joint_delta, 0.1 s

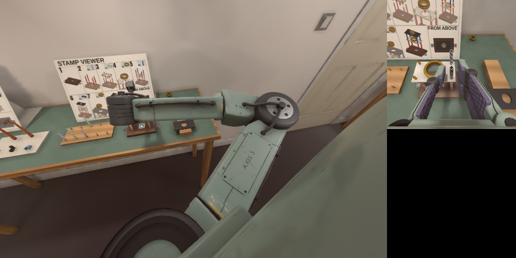R joints 80 102 -77 137 54 -83 -95, 722 -123 154, 76 -30 -58, -37 -93 0, 24. Torso joints 586. Base. Camera 222 -45 515, 56 -38 -74, -56 -83 0

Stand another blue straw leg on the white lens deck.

R501513534507534483501500 B500500500
